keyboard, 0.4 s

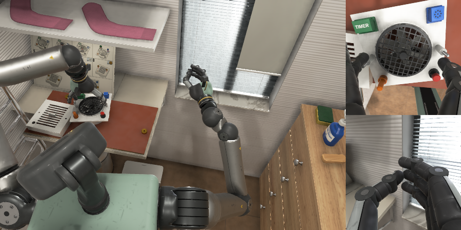R 97 714 817, -28 -10 95, 96 -8 28, 0, tips 0 -8 144, 23 2 146, 0 6 147, -23 2 146. L -338 824 750, 0 99 13, 98 3 -18, 110, tips 0 66 145, 23 -88 141, 0 -62 147, -23 -81 144. Base. Camera 944, 2 77 63, 100 -2 0

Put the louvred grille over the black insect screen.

L> a1 r6 index 0 -12 -10 middle 0 3 0 ring 0 -18 -13
